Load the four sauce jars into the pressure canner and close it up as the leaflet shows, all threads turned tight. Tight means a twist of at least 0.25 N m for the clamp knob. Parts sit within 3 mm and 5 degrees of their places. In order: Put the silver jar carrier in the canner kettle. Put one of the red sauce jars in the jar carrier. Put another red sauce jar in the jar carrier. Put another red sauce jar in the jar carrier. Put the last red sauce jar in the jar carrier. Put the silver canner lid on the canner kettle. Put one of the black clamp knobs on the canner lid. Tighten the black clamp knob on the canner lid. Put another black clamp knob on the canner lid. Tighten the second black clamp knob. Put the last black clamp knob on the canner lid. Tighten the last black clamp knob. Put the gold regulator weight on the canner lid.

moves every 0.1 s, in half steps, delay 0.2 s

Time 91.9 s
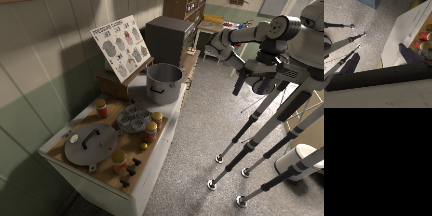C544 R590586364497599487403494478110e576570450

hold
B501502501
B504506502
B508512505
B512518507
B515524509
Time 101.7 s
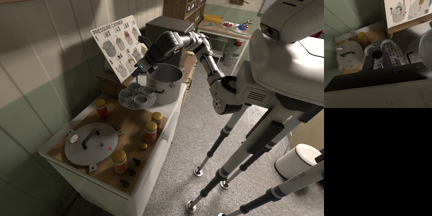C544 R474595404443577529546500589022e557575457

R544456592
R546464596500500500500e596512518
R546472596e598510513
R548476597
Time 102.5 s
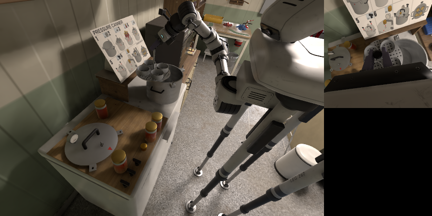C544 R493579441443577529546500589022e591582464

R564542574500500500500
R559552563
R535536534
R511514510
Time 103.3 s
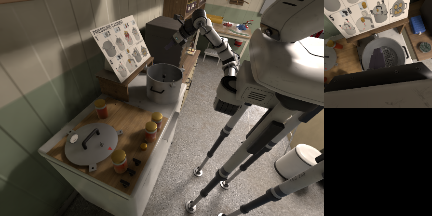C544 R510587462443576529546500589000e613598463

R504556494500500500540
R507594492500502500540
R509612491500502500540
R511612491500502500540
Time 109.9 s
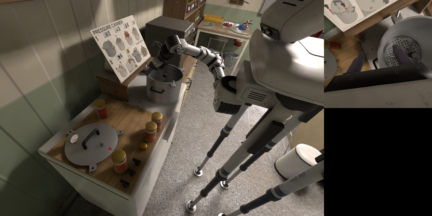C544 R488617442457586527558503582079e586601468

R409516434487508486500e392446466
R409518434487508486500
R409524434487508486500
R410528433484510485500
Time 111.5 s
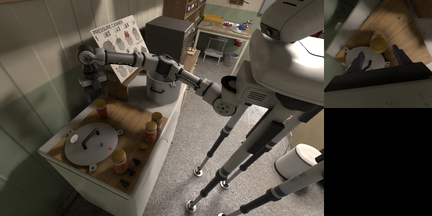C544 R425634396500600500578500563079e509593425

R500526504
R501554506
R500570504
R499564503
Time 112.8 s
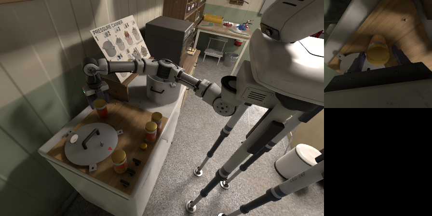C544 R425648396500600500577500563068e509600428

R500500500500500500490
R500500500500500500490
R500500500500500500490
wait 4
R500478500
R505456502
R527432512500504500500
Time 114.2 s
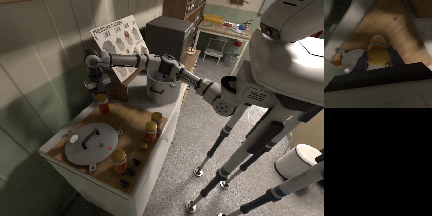C544 R430637399500600500579500562057e513595432

R585442543499512498500
R587444546499510498500
R585442547500510500500e581458547
R585442547500510500500e588446539
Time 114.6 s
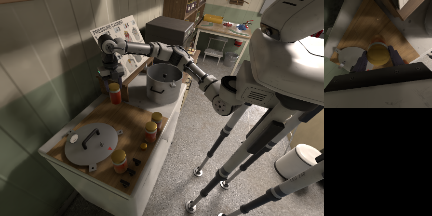C544 R447624407500600500583500555057e527587444

R587444546501512497500e586454534
R587446546499512498500e582468531
R585446547500510500500
R587448551500510500500
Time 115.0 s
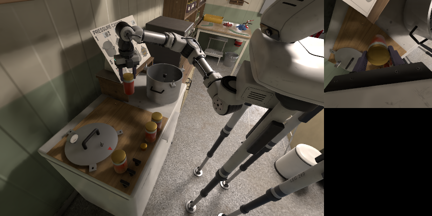C544 R464613416500600500587500549057e544578453

R587450551500510500500
R589456552499510498500
R589460552499510498500
R593468555500510500500
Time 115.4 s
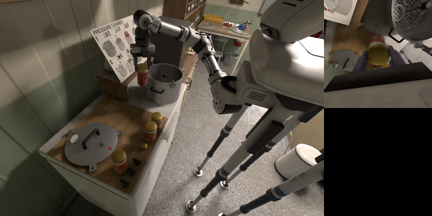C544 R482602426499600500591501542057e562574458

R592478557500508500500e601496509
R591500555499506498500e606496502
R586522553499504498500e602510502
R571554545502504499500e595520501
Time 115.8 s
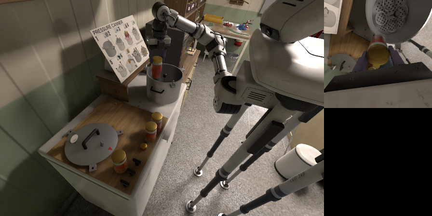C544 R501596437499600500593501536057e581573461

R553578535e581522499
R532596523e558530502
R519602513
R510606507
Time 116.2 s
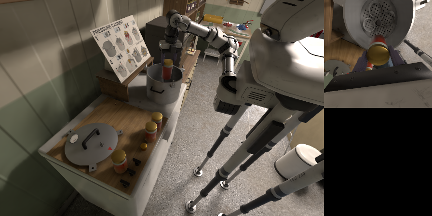C544 R516606446500600501594500533057e600576461

R504600505
R503562501
R502520499
R500498500500502500500
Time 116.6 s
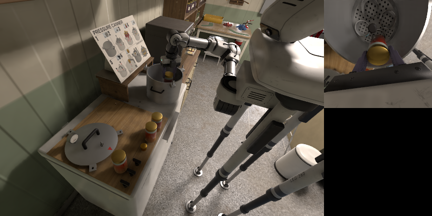C544 R518628448500600500594500533057e606585463

hold
hold
R503522501
R503546503
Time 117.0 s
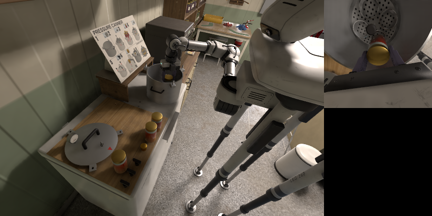C544 R518631448500600500594500533057e607587463

R503554503
R503544501
R503540501
R500540500500500500511
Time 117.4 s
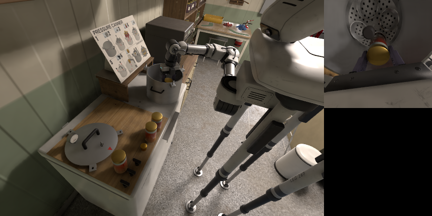C544 R519639449500600500594500533057e608590464

R500526500
hold
hold
hold
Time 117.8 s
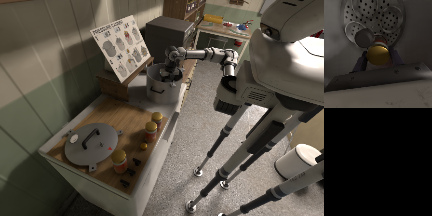C544 R519647449500600500594500533057e608594464

hold
hold
hold
R500476500
R499448498
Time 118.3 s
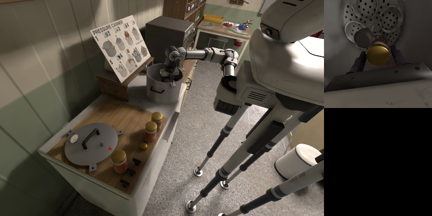C544 R519647448500600500594500533068e608594464

R497418493500498500500
R491402484500496500510e480458494
R477402464500492500500
R465416441500488500500
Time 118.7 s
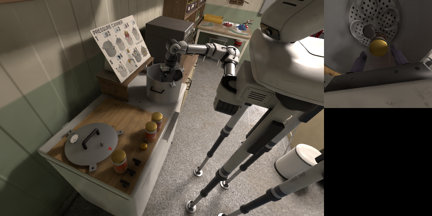C544 R519634448500600500594500534068e607589463

R453438420499484498500
R446458410499480498500
R444474405498480501500
R446484401498480501500
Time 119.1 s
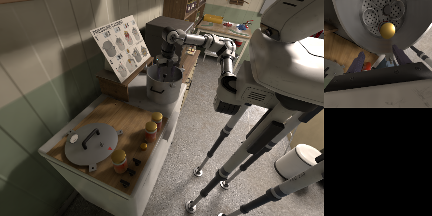C544 R511619435500600500591499542078e597579462

R448494396498482501500
R452502394500482500500e407480483
R457508395500482500500e403490480
R459512396500484500500e393516483
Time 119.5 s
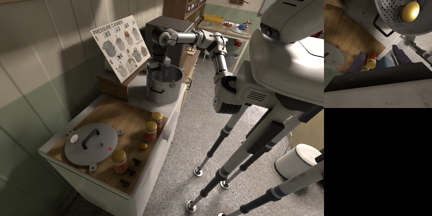C544 R499616414500600500584500554078e578572460

R461518395498486501500e393520478
R463524394498486501500e401508466
R465524393499486503500e406500457
R465524393499486503500e396526455
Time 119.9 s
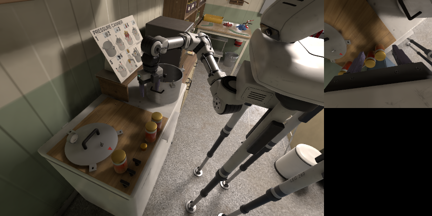C544 R491619393501600500577499564078e557573456

R465524393500486500500e395528447
R465528395500488500500
R465526393498490501500
R466524392498492501500
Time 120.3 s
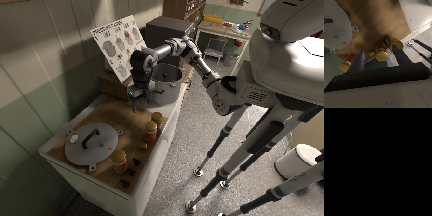C544 R483624371501600500570499571078e535576447

R465524393498494501500
R464522396501494502500
R463522394e435512411
R463520394498498501500
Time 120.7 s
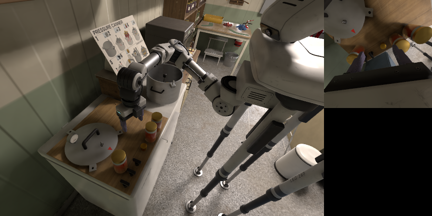C544 R476630348501600500566499575078e519576431

R463522394
R464522402
R478514437
R490506478
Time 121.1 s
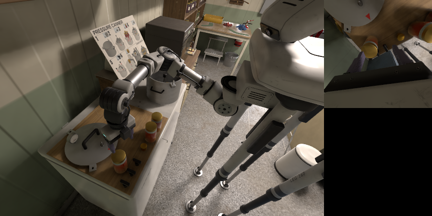C544 R468634327501600500565499576078e506579412

hold
hold
R497522499
R497544499
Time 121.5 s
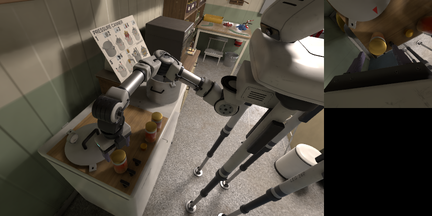C544 R466635321500600500565500576078e503580404

R498558501
R498554501
R498534501
R500512500
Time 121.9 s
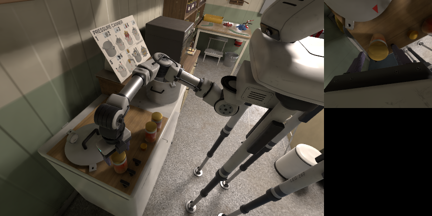C544 R466644321500600500565500576078e502583404

hold
R500500500500500500460
R500500500500500500460
R500500500500500500460
hold
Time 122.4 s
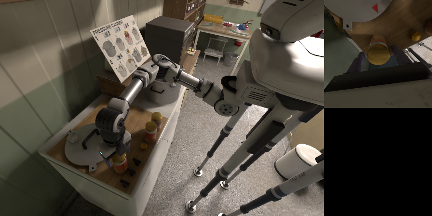C544 R466647321500600500565500576078e501585405

R500500500500500500460
R500500500500500500490
R500500500500500500490
R500500500500500500490
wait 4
R500478500
R502456505
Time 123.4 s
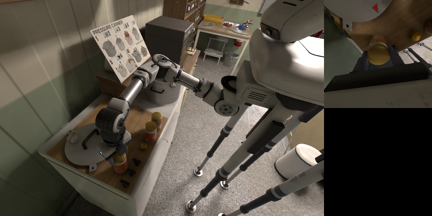C544 R466647321500600500565500576056e501585405

R507438534500502500500
R513434571501506502500
R518442597500508500500
R522454606500506500500e549484590
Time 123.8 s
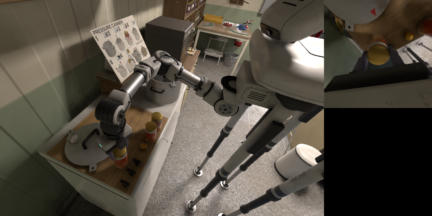C544 R467639326500600500566500575056e503581407

R523462608500506500500
R523462608500508500500
R525460609502510499500
R527460608502508499500
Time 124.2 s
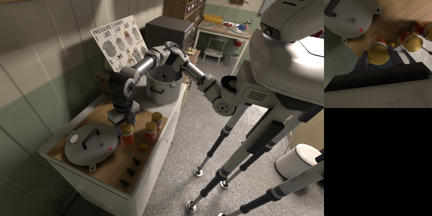C544 R471629347499600499570501572056e514577424

R529460608502508499500
R530460609499508498500
R529458608499508498500e579502563
R531458607500508500500e578504557
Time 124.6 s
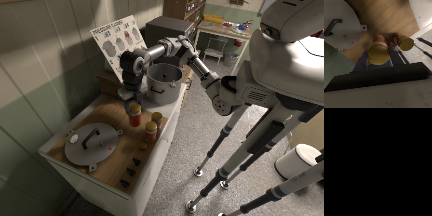C544 R477621369500600500574500567056e528574440

R531458607500510500500e580502550
R531458607500510500500e579502543
R529458608502508499500
R529458608502508499500
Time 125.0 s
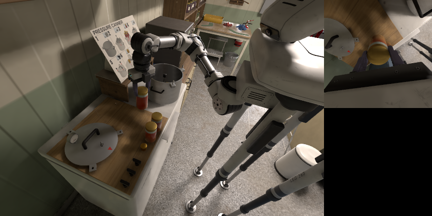C544 R483613392500600499578501562056e545574452

R529458608500508500500
R531458607500508500500
R531458607500510500500
R530458605500510500500e571480505
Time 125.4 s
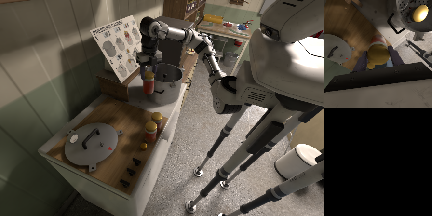C544 R490605414500600500582500558056e561575458

R528458606500508500500e566476501
R529458608500508500500
R529462608500506500500
R529464608500506500500
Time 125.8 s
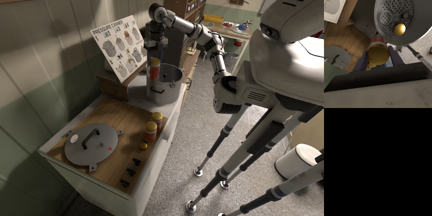C544 R496596436500600500585500552056e575572460

R529466608e540476491
R531474607502502499500e536474488
R527506598
R521546585
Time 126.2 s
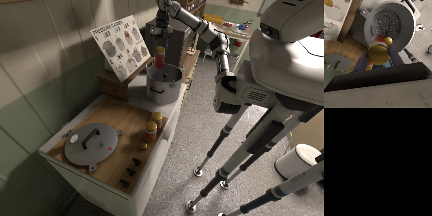C544 R503590458500600499587500549056e583571460

R513582562
R510602537e536532512
R505612515e535526508
R503614507500502500500e527538512
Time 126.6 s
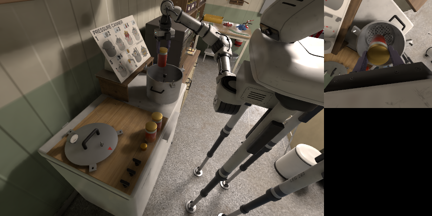C544 R507601474500600500587500549056e589575461

R499616503
R498608501
R499566498
R502522499
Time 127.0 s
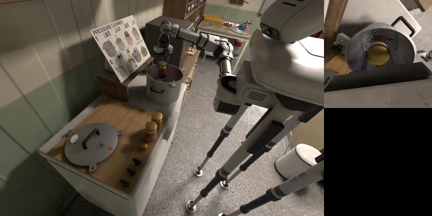C544 R507625475500600500587500549056e595583464

hold
hold
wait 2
R501520502
R500544504
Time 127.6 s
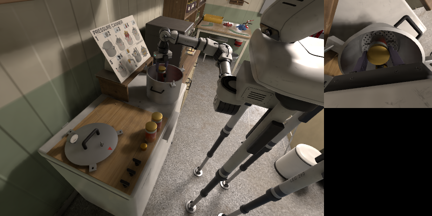C544 R507631475500600500587500549056e596587465

R500554504
R500546500
R500540500
R500540500500500500512
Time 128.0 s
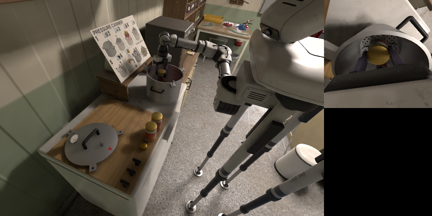C544 R507639475500600500587500549056e597590466

R500526500
hold
hold
hold
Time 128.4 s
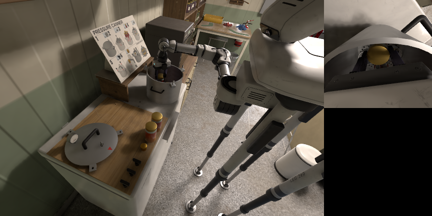C544 R507646475500600500587500549062e597594466

hold
R500476500
R502450495500498500500
R507428477500488500500
R514424454500476500510
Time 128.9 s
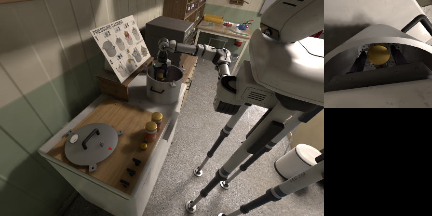C544 R507645475500600500587500549068e597593466

R518430437500468500500
R521442429500466500500
R521450425500464500500
R517456422499462498500
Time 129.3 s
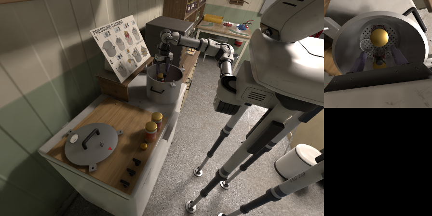C544 R510630467500600500579500561068e599586464

R512464420499462498500e493492499
R508474415499462498500
R501484410500462500500
R495490406499464498500
